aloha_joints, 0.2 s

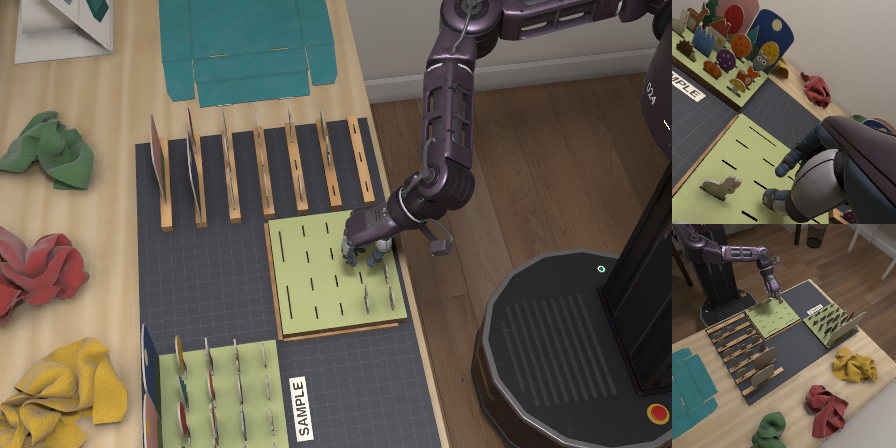R joints 84 4 -102 80 42 -74 94, 580 89 105, 9 2 -100, 99 -10 9, 6, tips 13 26 104, 13 53 105, 5 37 62, -8 34 55, -18 33 50. Torso joints 664. Base. Camera 727 744 1206, -9 -55 -83, -99 16 0
[1.461, 0.076, -1.779, 1.390, 0.736, -1.285, 1.649, 0.08, 0.013, 0.026, 0.104, 0.013, 0.053, 0.105, 0.005, 0.037, 0.062, -0.008, 0.034, 0.055, -0.018, 0.033, 0.050, 0.664, 0.000, 0.000, 0.000]

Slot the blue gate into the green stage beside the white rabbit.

[1.483, 0.243, -1.787, 1.533, 0.738, -1.256, 1.615, 0.08, 0.013, 0.026, 0.104, 0.012, 0.053, 0.105, 0.005, 0.037, 0.062, -0.008, 0.034, 0.055, -0.017, 0.033, 0.050, 0.663, 0.000, 0.000, 0.000]
